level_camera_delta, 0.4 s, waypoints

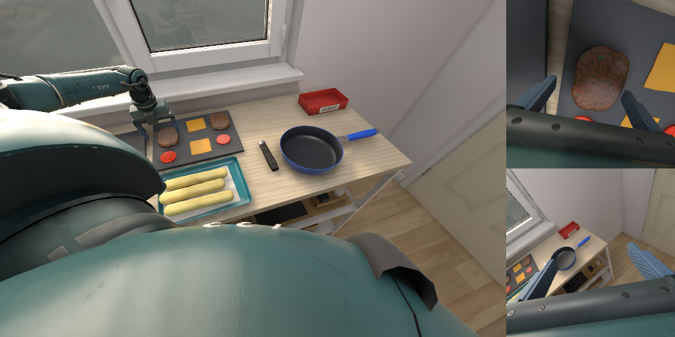R 402 -18 -2, 21 46 86, 96 5 -27, 110. L -345 462 529, 1 100 2, 94 -1 34, 102. Base. Head 31 52. Camera 1368, 0 79 61, 100 0 0

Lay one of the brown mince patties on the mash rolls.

R500500500 L509500503500505500500 B500500500
